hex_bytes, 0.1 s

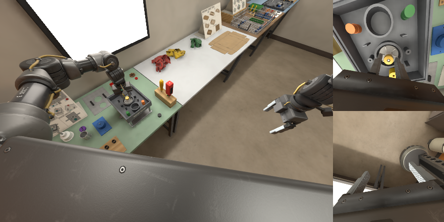R 489 468 233, 0 100 0, -21 0 -98, 110. L -281 625 488, 0 100 0, -95 0 -31, 34. Base. Camera 1596, 0 86 52, 100 0 0

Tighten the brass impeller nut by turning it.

8008008008008008000008058018018028037F7B13800800800
